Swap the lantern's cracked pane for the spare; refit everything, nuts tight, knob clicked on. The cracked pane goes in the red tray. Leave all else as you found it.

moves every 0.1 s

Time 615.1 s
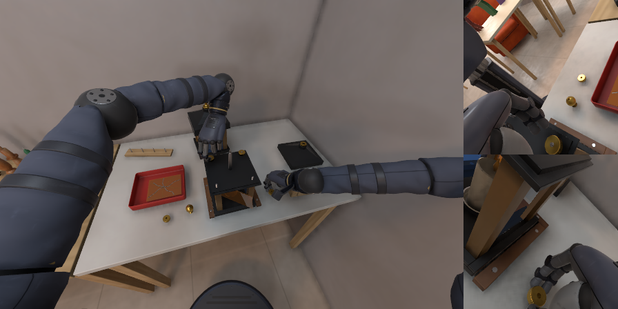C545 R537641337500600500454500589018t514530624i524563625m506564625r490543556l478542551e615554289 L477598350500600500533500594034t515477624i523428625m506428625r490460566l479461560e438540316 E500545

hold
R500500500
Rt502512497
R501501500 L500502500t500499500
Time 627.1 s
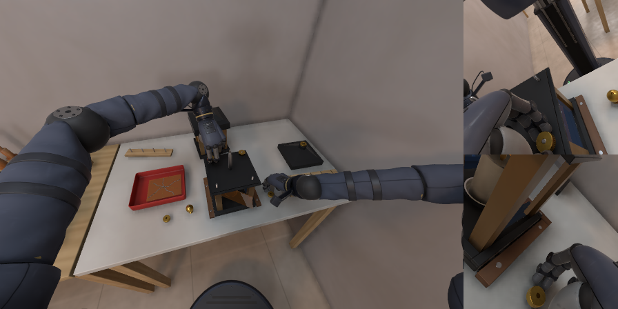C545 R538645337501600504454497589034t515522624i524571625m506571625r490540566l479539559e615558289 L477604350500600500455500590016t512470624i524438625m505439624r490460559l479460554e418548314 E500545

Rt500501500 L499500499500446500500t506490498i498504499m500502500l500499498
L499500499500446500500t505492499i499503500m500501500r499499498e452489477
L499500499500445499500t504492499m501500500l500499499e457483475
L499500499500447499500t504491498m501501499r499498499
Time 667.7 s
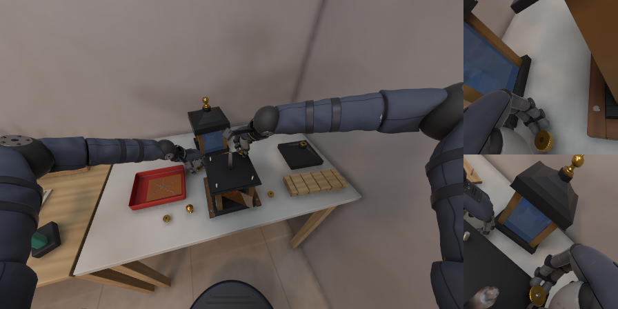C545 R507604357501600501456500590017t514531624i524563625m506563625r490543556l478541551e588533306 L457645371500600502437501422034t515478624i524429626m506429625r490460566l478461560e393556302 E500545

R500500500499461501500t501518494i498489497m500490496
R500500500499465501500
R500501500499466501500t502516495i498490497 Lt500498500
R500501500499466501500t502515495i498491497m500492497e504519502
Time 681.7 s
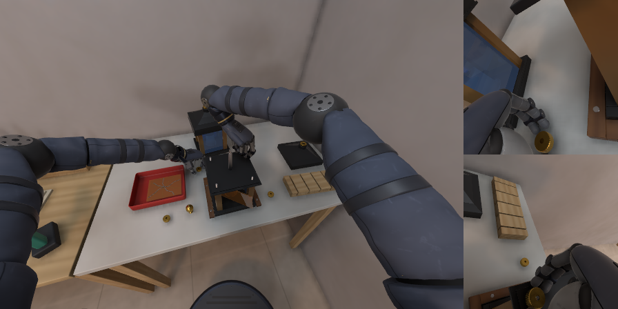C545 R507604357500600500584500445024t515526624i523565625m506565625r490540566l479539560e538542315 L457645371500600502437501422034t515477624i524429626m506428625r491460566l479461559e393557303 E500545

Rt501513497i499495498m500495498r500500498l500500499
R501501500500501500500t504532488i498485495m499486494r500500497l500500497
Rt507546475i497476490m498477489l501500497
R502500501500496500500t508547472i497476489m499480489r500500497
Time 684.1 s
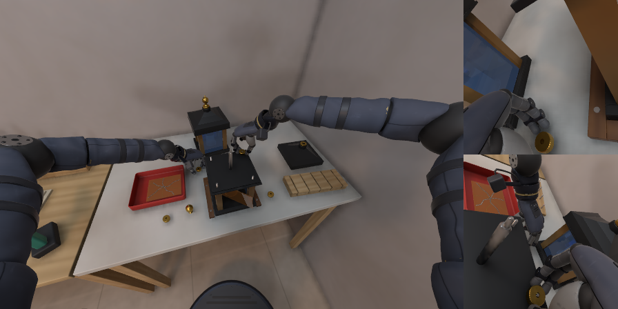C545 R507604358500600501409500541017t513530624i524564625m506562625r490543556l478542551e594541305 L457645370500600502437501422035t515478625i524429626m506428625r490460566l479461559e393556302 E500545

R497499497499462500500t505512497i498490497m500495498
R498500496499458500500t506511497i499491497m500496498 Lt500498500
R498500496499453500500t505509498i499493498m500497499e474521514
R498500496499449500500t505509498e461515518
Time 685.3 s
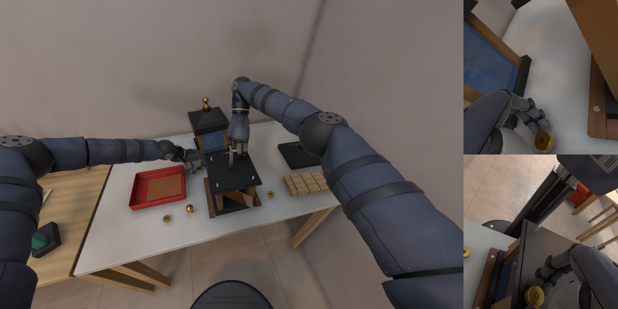C545 R506604358499600500496500400018t516529624i523563625m506561624r490543556l478542551e545553317 L457645371500600502437502422034t515478624i524429626m506428625r491460566l479461559e393557302 E500545

R501499498500477499500t501510497i499495498m500498499e473477495 Lt499500501e500501500
R501499499500487499500t500501500i500499500m500501500
Rt500498500i500501500m500502500 Lt500500501
Rt500498500i500503500m500503500
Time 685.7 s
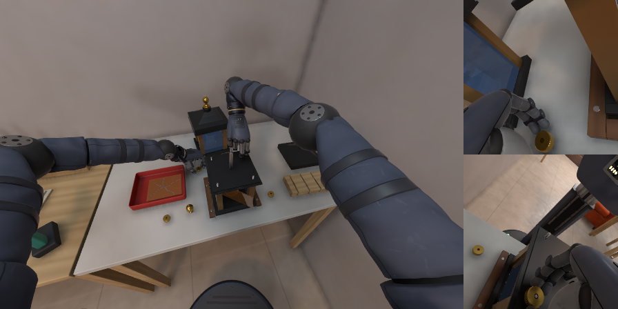C545 R506603358500600500512500401022t515527624i523564625m506562624r490543556l478542551e538547316 L457645371500600502437502422033t514477624i524429626m506428625r490460566l479461559e393557302 E500545

Rt500497500i500504500m500504500 Lt501502500
Rt500497500i500504500m500504500
hold
Rm500504501r500499502l501498502
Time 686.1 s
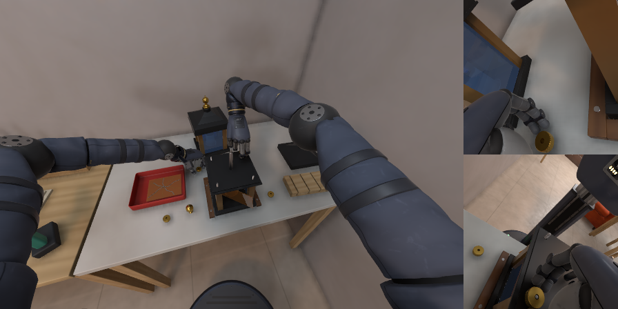C545 R507603357500600500512500401029t515524624i523568625m506566624r490543556l478541551e538547316 L457645371500600502437502422033t514477624i524429626m506428625r491460566l479461559e393557302 E500545

R500499500500508500500i500501500r500498506l501497503
R500500500500528500500m500503501r500499505l501498505e527504504 Lt501502500
R501500500500545501500r500499503
R502500501500552501500r500500502
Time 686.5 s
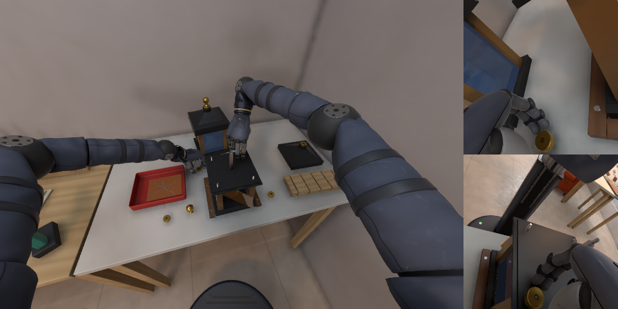C545 R507604357500600501468501405031t515523624i523569625m506569625r490541562l479539556e549548317 L457645371500600502437502422034t515477624i524429626m506428625r490460566l479461559e393557302 E500545

R502499500500554501500r500500502l500500502 Lt501502501
R500499499500554501500r500500502
R499498499500554501500r500500502l500500502
R500498500500553501500r500500502e554487483
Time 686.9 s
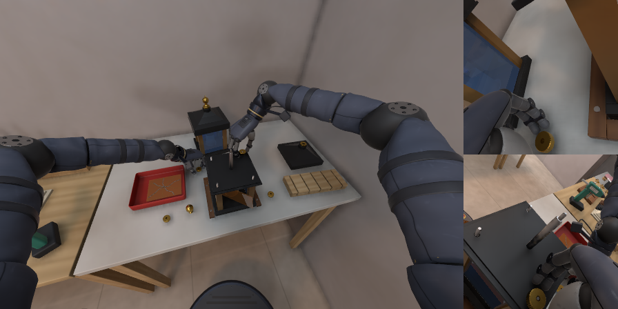C545 R506604357501600500410501456031t515523624i523569625m506570625r490541564l478539558e574546314 L457645371500600502437502422034t515477624i524429626m506428625r490460566l479461559e393557302 E500545

R501499500500553501500l501500502
R500500500500552501500e534470480
R499499499501550501500r500499501 Lt502502500
R499499499501545501500
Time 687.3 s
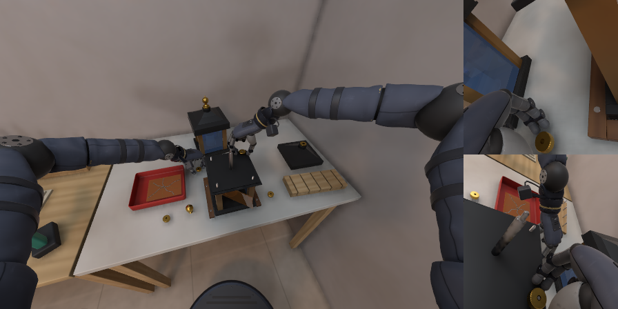C545 R506603357501600500404501528031t515523624i523569625m506570625r490540566l479539560e588534307 L457645371500600502437502422034t515478624i524429626m506428625r490460566l479461559e393557302 E500545

R499500499500541501500e482442485
R499500500500535501500
R500499500500526500500
R501500500500520500500e463464489
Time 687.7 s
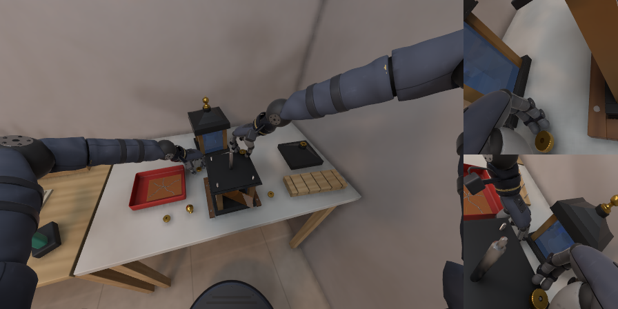C545 R506603357500600500426500567031t515523624i523569625m506570625r490540566l479539560e577511301 L457645371500600502437502422034t516478624i524429626m506428625r491460566l479461559e393557303 E500545

R502500500500518500500e474478492
R501500500500517500500e485488496
R500500500500517500500e489493498
R499500500500521500500e493498500
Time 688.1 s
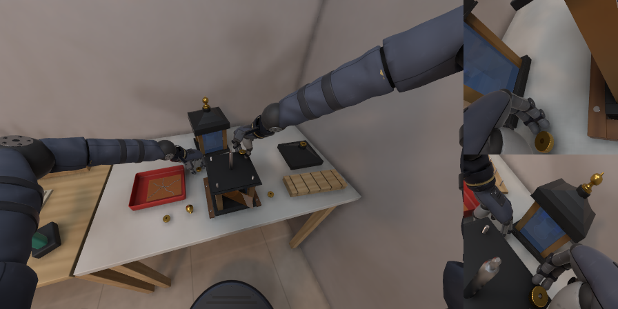C545 R506604357500600500443500582031t515523624i523569625m506570625r490540566l479539560e569504299 L457645371500600502437502422035t516478624i524429626m506428625r491460566l479461559e393557302 E500545

R499500500500530500500e502508505 Lt500501501
R500500501500536500500e506517511
R500500502500542500500e503525517
R500500501500548500500e494530521
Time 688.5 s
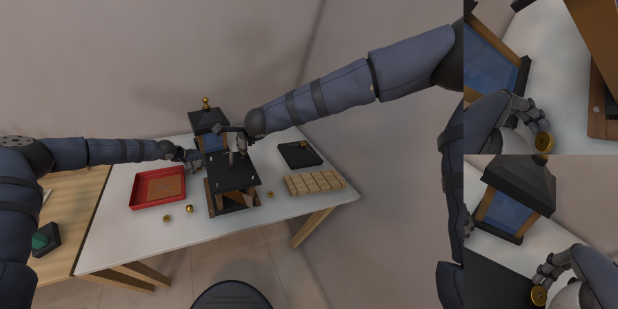C545 R506603358500600500498500600031t515523624i523569625m506570625r490540566l479539560e570511303 L457645371500600502437502422034t515478625i524429626m506428625r491460566l479461559e393557303 E500545

R499500501500552500500e485534522
R499500500500553500500e480541523
R499501499499553499500e473538520 Lt500501500
R500502499499553499500
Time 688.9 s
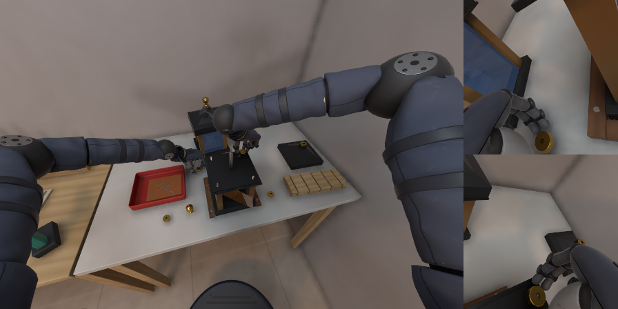C545 R507603358500600501569500573031t515523624i523569625m506570625r490540566l479539560e562526312 L457645371500600502437502422034t515478625i524429626m506428625r490460566l479461559e393557302 E500545

R500502499499553500500
R499501499499553500500
R498500500499553500500 Lt500501500
R499500500500552500500e474535507
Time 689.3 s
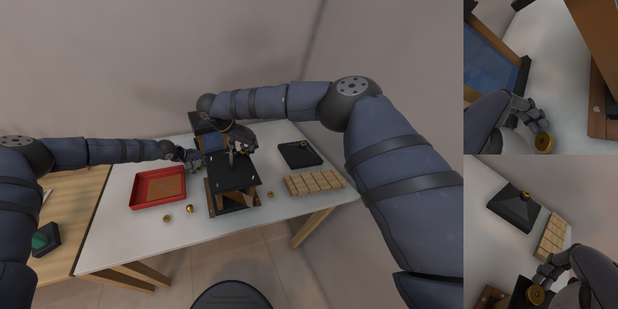C545 R506603358500600500600500503031t515523624i523569625m506570625r490540566l479539560e547535315 L457645371500600502437502422034t515478625i524429626m506428625r490460566l479461559e393557303 E500545

R500501500500552500500t500504500i500496500m500495500e476527503 Lt500501499
R502503500499552500500e473511498
R500500501500539500500t500504500i500496500m500495500e476499496
R499499500500518500500t500504500i500497500
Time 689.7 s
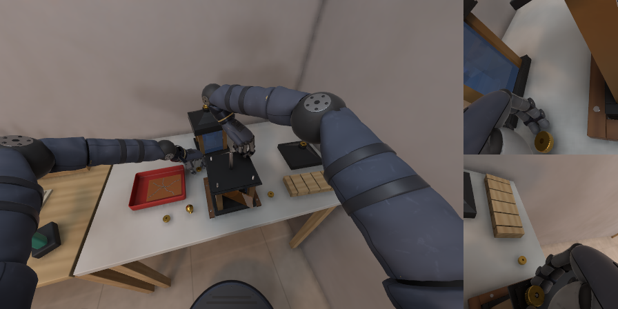C545 R506603357500600500582500443023t515527624i523566625m506564625r490540566l479539560e537541315 L457645371500600502437502422035t515478624i524429626m506428625r490460566l479461559e393557302 E500545

Rt500505499m500498499
R501500500500500500500t502523492i499488496m499490495r500501498l500501498 Lt499500501
Rt502526491i498487496m499488495r500500497l501500497
R501500500500486500500t503524491m500491496r500500497l501500497e507499502
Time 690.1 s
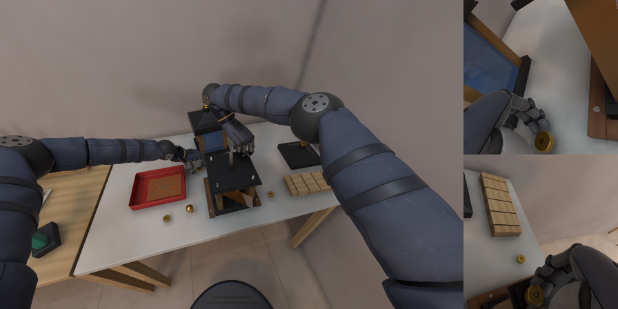C545 R506603357500600500582500442017t514531623i524564625m505560623r490541564l479539558e536541315 L457645371500600502437502422034t515478624i524429626m506428625r491460566l479461559e393557302 E500545

R501500500500465500500t504525490i498487495r500500497l501500497e521501504
R501500500500452500500t504522492i499488496m500494498r500500497e529499504
R501499501501448500500m500493497r500500497l500500498e528484500
R500499502501447500500i498487496r500500497l500500498
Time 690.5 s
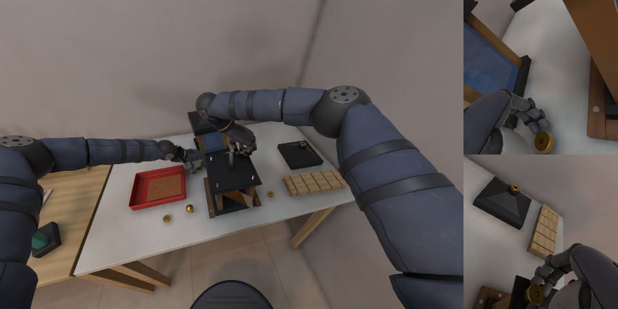C545 R506603357500600501599500510016t515531623i524565625m506560624r490540560l479539555e546539316 L457645371500600502437502422034t515478624i524429626m506428625r490460566l479461559e393557303 E500545

R500500502500447500500e531478496
R499500502499448500500t503518494i498489497m500494498r500501497l500501498
R499500502500448501500t503515495i498490497m500495498l500501498
R498500501500447501500t502513496m500496498 Lt500501500
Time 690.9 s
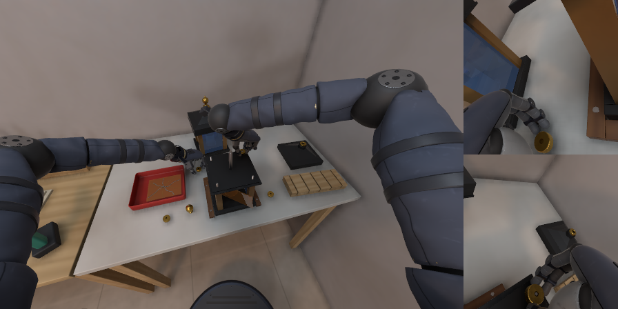C545 R507603357500600500564500577017t515531623i523565625m506561624r490541557l479540552e561532314 L457645371500600502437502422034t514478625i524429626m506428625r491460566l479461559e393557303 E500545

R498500501500447501500t502512496i499491497r500501499l500501499
R497500501500447500500e546501489
R497500500500447501500t502515495i499489497m500494498r499501499l500501499e546502486
R497500499500448501500t503519493i498488496m499493497r499501499
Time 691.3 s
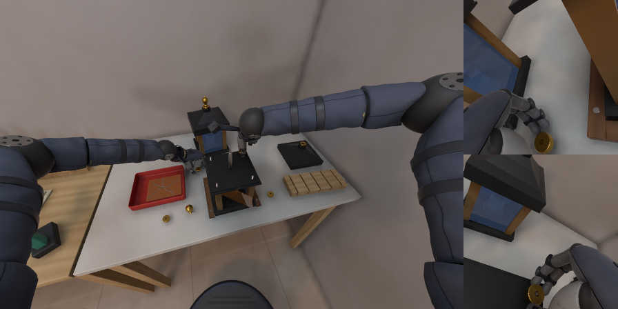C545 R507603358501600500492500600017t515532623i524565625m506561624r490542556l478541551e580531309 L457645371500600502437501422035t515479624i524429626m506428625r490460566l479461559e392557302 E500545

R496500498499450501500t504522492i498486495m499491496
R496500498499454501500t504522492i498485495m500490496r500501499e525507490 Lt501499500
R496500498500459501500t504523492i498484495
R497500498500463501500m500490496
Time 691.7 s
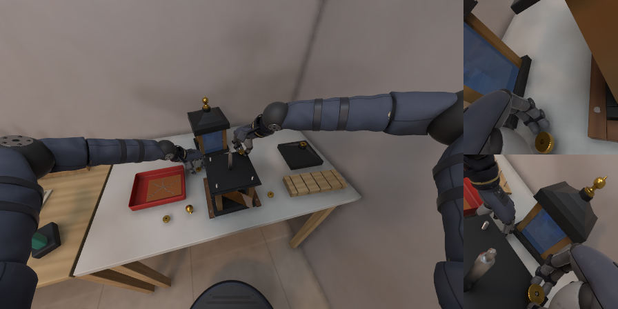C545 R507604358501600501433500575016t514532623i524565625m506561624r490543556l478541551e592535304 L457645370500600502437501422035t515479624i524429626m506428625r491460566l479461559e393557302 E500545

R497500497499465501500t505522492i498485495 Lt500498500
R497500498498465501500t504519493i498486496m500492497e502519503
R497500498498466501500t504516494i498488496m500493497
R497500497499464501500t504514496i498489497m500495498
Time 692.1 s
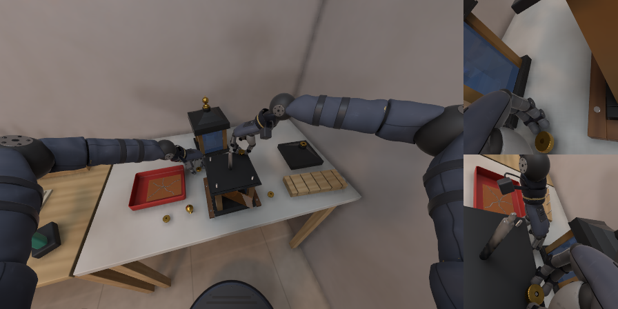C545 R507603358500600501406500533017t515531623i523565625m506561624r490543556l478541551e594542305 L457645370500600502437501422034t515478625i524429626m506428625r490460566l479461559e393557302 E500545

R498500497499460500500t503513496i499490497 Lt499498500
R498500497498455500500e474521515
R498500497498451500500
R499500497498448500500t503515495i499489497
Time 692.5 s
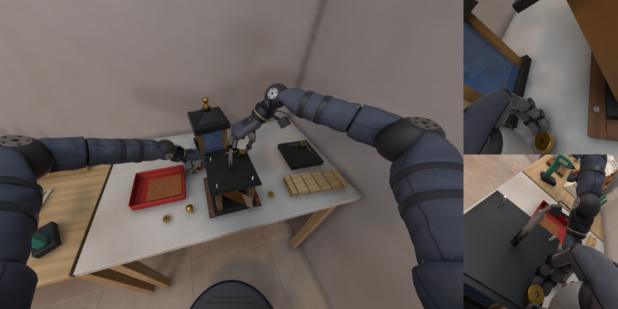C545 R507603358500600502403501476017t515531624i524565625m505561624r490543556l478541551e585552311 L457645370500600502437501422034t515478625i524429626m506428625r491460566l479461559e393556302 E500545

R499501497498447499500t503517494m500494497e445508517
R499500497499446499500t503519494i498486496m500492497
R500500497499446499500
R501501497498449499500e437496504
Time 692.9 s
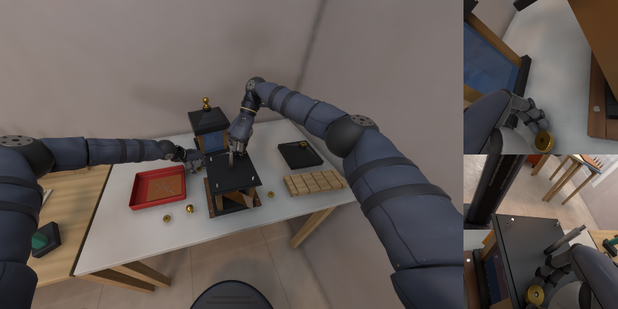C545 R506603358499600501456501410016t515530624i523564625m505559623r490543556l478541551e561554317 L457645371500600502437501422034t515477625i524429626m506428625r490460566l479461559e393557302 E500545

R501500498498458499500t504519494i498488496m501494498
R501500498499467499500t504517495i499490497m501496499e461491498
R502501499500472499500t503515496i499491498m500497500e469483496
R502501499500476499500t502511497i499494498m500498499e472479495 Lt498500499
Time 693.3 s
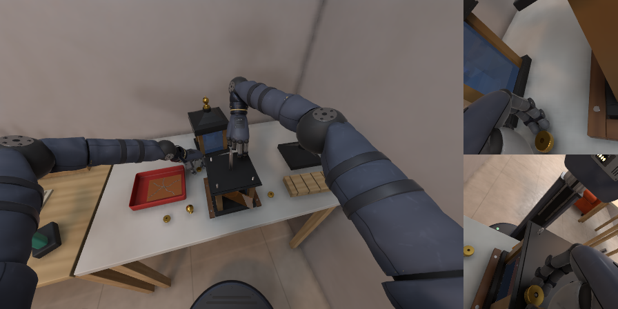C545 R506603357499600501503501400017t515530624i523564625m506559624r490543556l478541551e543550317 L457645371500600502437501422034t515477625i524429626m506428625r491460566l479461559e393556303 E500545

R503500500500485499500t500504499i499498499m500499499
Rt500499500i500501500m500501500
R503500500499500499500t500498500i500502500m500502500 Lt499501500
Rt500497500i500503500m500503500
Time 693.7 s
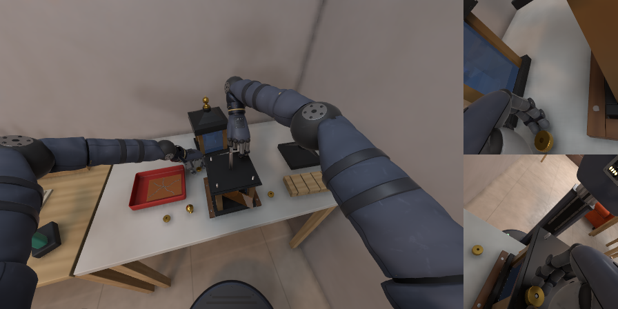C545 R506603357499600500513501401021t515528624i523565625m506561624r490543556l478541551e539547316 L457645371500600502437502422034t514477624i524429626m506428625r490460566l479461559e393557303 E500545

Rt501497500i500504500m500504500
Rt501497500i500502500 Lt500500501
Rt500499500m500502500
R500500500500504500500m500503500r500499501l500499501
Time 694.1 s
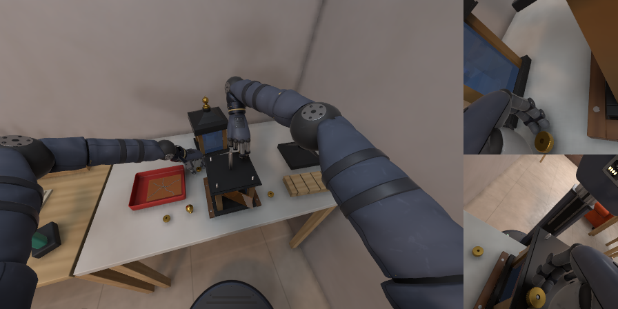C545 R507603357500600500511500401027t515524624i523569625m506565624r490543556l478541551e538547316 L457645371500600502437502422034t514478625i524429626m506428625r491460566l479461559e393557303 E500545

R499500500500522500500i500501500m500504501r500499502
R500500501500541500500t500499500r500500505l500499504e541502504
R501500501500551501500r500499504 Lt500501500
R501500501500554501500m501501500r500499507l501499506
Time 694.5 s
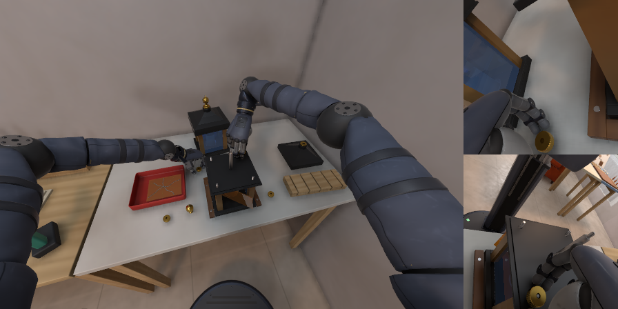C545 R507604357501600501455501411030t515524624i523569625m506569625r490541560l478540555e553547317 L457645371500600502437502422034t514478625i524429626m506428625r491460566l479461559e393557302 E500545

R500498500500554501500
R499498499500554501500r500499504l501499504
R499498499500554501500m500501500r500500502 Lt501500500
R500499500500554502500
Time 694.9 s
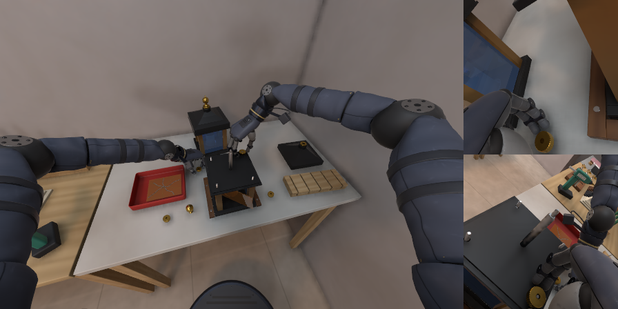C545 R506603358502600500405502469031t515524624i523570625m507570625r490540566l479539559e578544313 L457645371500600502437502422034t515478624i524429626m506428625r490460566l479461559e393557303 E500545

R500499500500553502500r500500501e538474480
R500499499500552501500
R499499499500547501500e505451483
R498499499500543501500 Lt501500500
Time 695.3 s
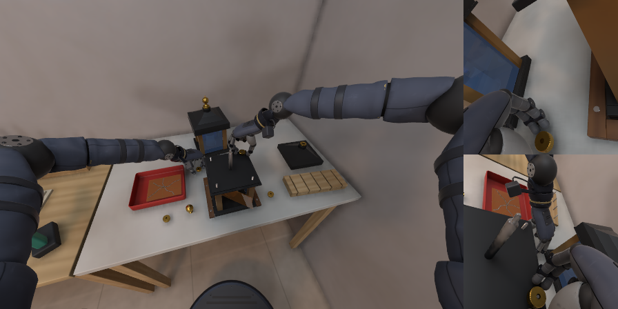C545 R506603357501600500408501539031t515524624i523570625m506570625r490540566l479539559e588529305 L457645371500600502437502422034t515478624i524429626m506428625r490460566l479461559e393557303 E500545

R498500500501537501500
R500500500501528500500
R501499500500520500500e461461488
R501499500500517500500e474478492 Lt501501500
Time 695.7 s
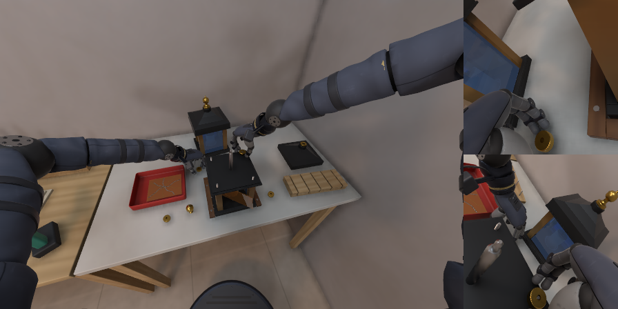C545 R507603357500600500430500571031t515524624i523570625m506570625r490540566l479539559e573507300 L457645371500600502437502422034t515477624i524429626m506428625r490460566l479461559e393557303 E500545

R501500500500516500500e486489496
R501501500499516500500e490494498
R500500501500516500500e491495499
R499500500500522500500e497501502
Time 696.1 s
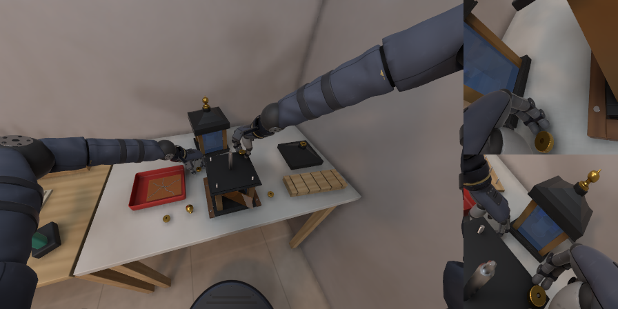C545 R507603357500600500449500586031t515524624i523570625m506570625r490540566l479539559e568504298 L457645371500600502437502422034t515478624i524429626m506428625r491460566l479461559e393557302 E500545

R499500500500531500500e504511507
R500500501500539500500e506521513
R500500501500546500500e500528519 Lt501501501
R500500501500551500500e492535523
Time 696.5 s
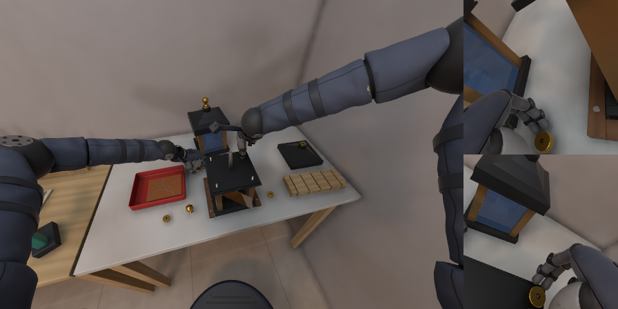C545 R506603358500600500506500600031t515524624i523570625m506570625r490540566l479539559e569512303 L457645371500600502437502422034t515478624i524429626m506428625r491460566l479461559e393557302 E500545

R499500500500553500500e486542525
R499501500500553500500e478542523
R500502500499553500500
R500502499499554500500
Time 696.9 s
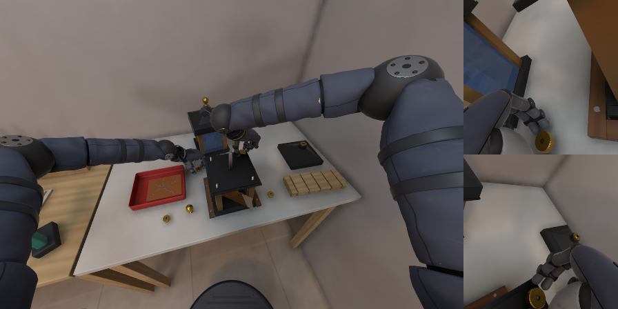C545 R507603358499600501575500567031t515524624i523570625m506570625r490540566l479539559e561527312 L457645371500600502437501422034t515478625i524429626m506428625r490460566l479461559e393557302 E500545

R499501499499554499500e459515506
R498501499499553500500t500503500i501497500m500497500
R498500500499553500500t500505500i501496500m500496500e472531506
R500500500499551500500i500496500m500496500e479537506 Lt501501500
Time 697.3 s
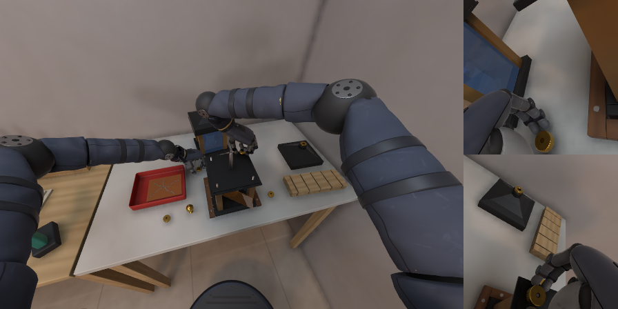C545 R506603358500600500600500494025t515527624i524567625m506567625r490540566l479539559e546536315 L457645371500600502437502422034t515477625i524429626m506428625r490460566l479461559e393557303 E500545

R501501500499533500500t500504500i500496500m500496500
R501501500500513500500t500510498i499495499m500495499r500500499
Rt503528489i498486495m499487494r500500497l500501498
Rt506543477i497478491m499480490l501500497
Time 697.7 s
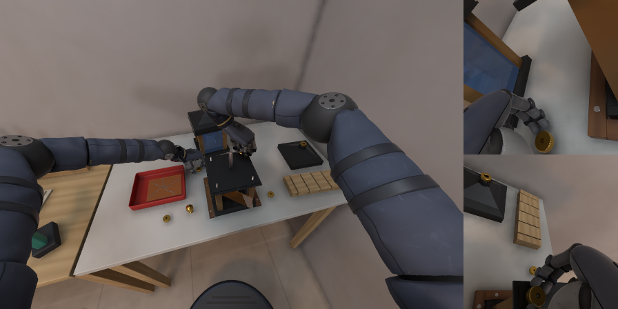C545 R506603357500600500596500474017t515531624i524563625m506563624r490540564l479539558e543542316 L457645371500600502437502422034t515478625i524429626m506428625r490460566l479461559e393557303 E500545

R500500500500497500500t505539480i497481492m499483491r500500497l501500497 Lt501500500
R501500500500480500500t504535484i497482494m499484493r500500497l501500498
R501500500500460500500t503530487i496484494m499486494r500500497l500500498e519477497
R501500500500449500500t502525490i497487496m499489496r500500497l500500498e525469495
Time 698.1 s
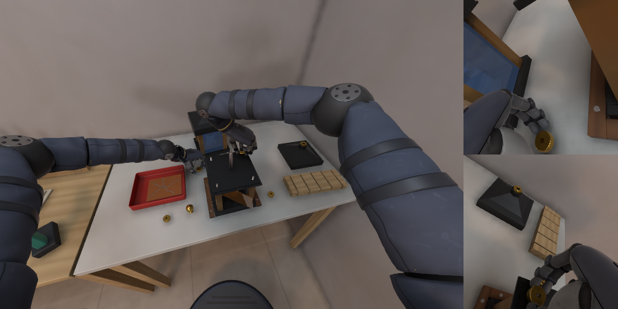C545 R506603357500600500599500512017t516532624i524563625m506563624r490540561l479539555e547538316 L457645371500600502437502422034t515477624i524429626m506428625r490460566l479461559e393557303 E500545

R501500500500447500500t502518494i498491497m500492497r500500497l500500498
R501500500500447500500t501512496i499494498m500495498l500501498
R501500501500447500500t500508498i500495499m501497499r500501497l500501498 Lt500501500
R500500501500447500500t499507498i499496499l500501498
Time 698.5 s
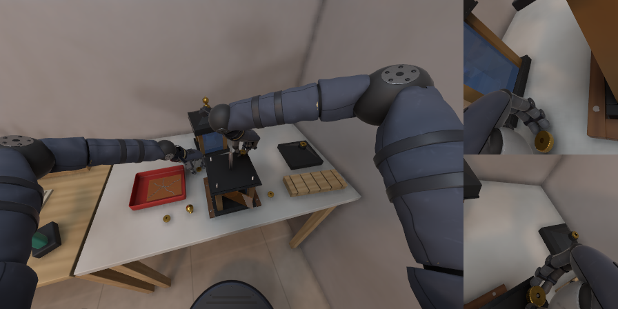C545 R506603357500600500561500579019t516530624i524564625m506563624r490541558l479540552e561530313 L457645371500600502437502422034t515478624i524429626m506428625r490460566l479461559e393557303 E500545

R500500501500447500500t499511497i499494499m500496499
R500501500500447501500t500517495i499492498m500494498r499501499l500501499e548500488
R500501500500447501500t501519494i499491497m500493497
R500501500500449500500i499491497m500492497r500502499
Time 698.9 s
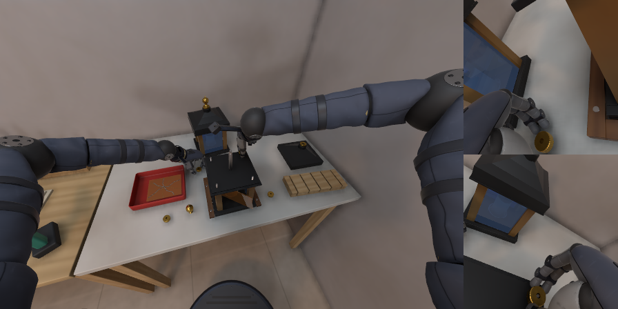C545 R506603357500600500488500599018t515531624i524563625m506563625r490542556l478541551e581530309 L457645371500600502437502422034t515478624i524429626m506428625r491460566l479461559e393557303 E500545

R500501500500451500500t501517495e532508488 Lt501501500
R499500501500455501500
R499500501500461501500
R499500500500465500500t501516495i498492498m500493498
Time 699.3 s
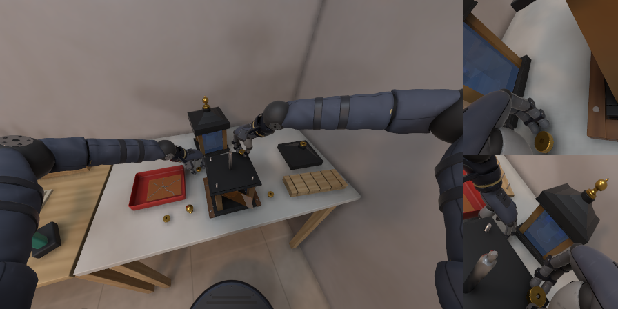C545 R506603357500600500433500574018t515530624i524563625m506563624r490543556l478541551e592534305 L457645371500600502437501422035t515478624i524429626m506428625r491460566l479461559e393557303 E500545

R499500500500466500500t501516495i498493498m500494498 Lt501500500
R499500500500465500500t501515496e503520503
R499500500500465500500t501514496i499494498m500495498
R499501500500463500500t501512497
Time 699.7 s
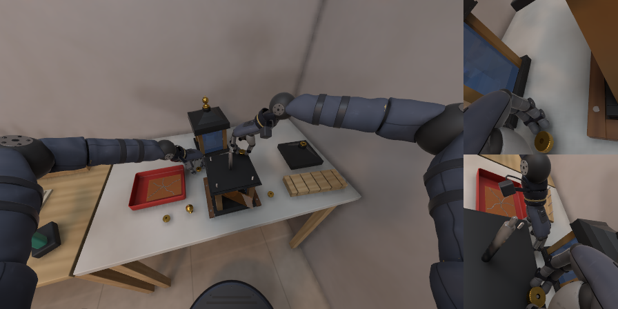C545 R507603357501600500405501532018t515530624i523563625m506563625r490543556l478541551e594542306 L457645371500600502437501422034t515478624i524429626m506428625r490460566l479461559e393557303 E500545

R499501500500458500500t501512497i499495499m500496499e486527511
R499501500500453500500t500511497
R499501500500449500500
R499501500500447500500t499510497m500497499e452511518 Lt501500501
